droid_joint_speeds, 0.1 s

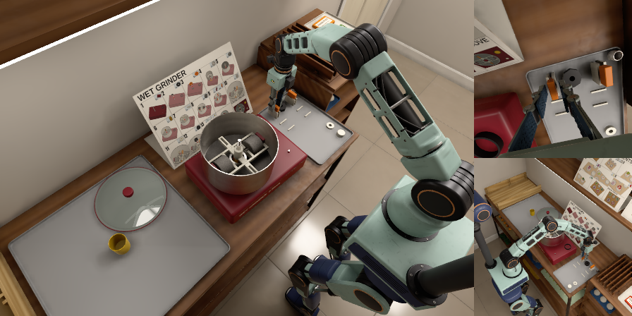R joints 1 59 -23 73 24 53 -29, 618 -153 66, -1 0 -100, 0 -100 0, 28. Torso joints 398. Base. Camera 158 552 926, 37 -40 -84, -69 -72 4

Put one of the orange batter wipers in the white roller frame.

[0.07, -0.02, 0.06, 0.03, 0.05, -0.03, -0.07, 1.00, 0.001, 0.000, 0.000, 0.00]
